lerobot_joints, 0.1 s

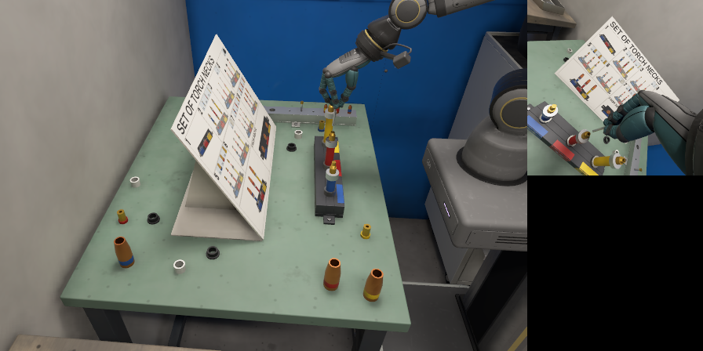R joints 25 -18 17 131 17 31 -17, 419 -8 209, 0 0 -100, 100 -1 0, 0, tips 12 32 105, 20 41 105, 5 47 106. Torso joints 568. Base. Camera 514 737 627, 6 -76 -64, -100 -7 0
{"j1.pos": 24.5, "j2.pos": -18.1, "j3.pos": 17.4, "j4.pos": 130.7, "j5.pos": 16.8, "j6.pos": 30.6, "j7.pos": -17.1, "grip.pos": 0, "thumb_x.pos": 12.3, "thumb_y.pos": 31.6, "thumb_z.pos": 104.5, "index_x.pos": 19.7, "index_y.pos": 40.7, "index_z.pos": 105.0, "middle_x.pos": 5.1, "middle_y.pos": 46.6, "middle_z.pos": 105.6, "t1.pos": 568.4, "forward.pos": 0.0, "left.pos": 0.0, "turn_left.pos": 0.0}

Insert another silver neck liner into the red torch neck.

{"j1.pos": 24.1, "j2.pos": -17.4, "j3.pos": 17.2, "j4.pos": 132.2, "j5.pos": 17.2, "j6.pos": 28.6, "j7.pos": -17.8, "grip.pos": 0, "thumb_x.pos": 13.0, "thumb_y.pos": 35.5, "thumb_z.pos": 103.4, "index_x.pos": 20.1, "index_y.pos": 41.7, "index_z.pos": 105.7, "middle_x.pos": 5.1, "middle_y.pos": 44.4, "middle_z.pos": 104.7, "t1.pos": 568.4, "forward.pos": 0.0, "left.pos": -0.2, "turn_left.pos": 0.0}
